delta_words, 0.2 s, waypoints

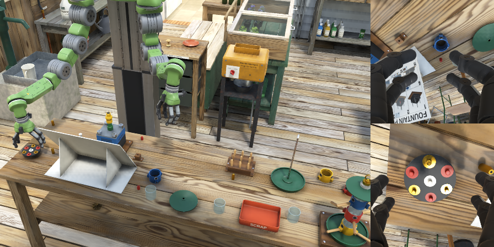R -796 1192 1477, 1 100 1, 100 -1 1, 117, tips 18 -67 147, 18 66 147, -18 66 147, -18 -66 147. L -75 974 1398, -16 98 -13, 61 0 -79, 44, tips 18 30 146, 18 -30 147, -18 -29 146, -18 30 147. Base. Camera 1270, 1 58 81, 100 -1 0

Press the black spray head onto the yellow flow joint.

R left 4 down 17 near 2 tipleft 1 close 1t500500500i500500500m500500500r500500500 L right 0 open 1t500500500i500500500m500500500r500500500 B500500500
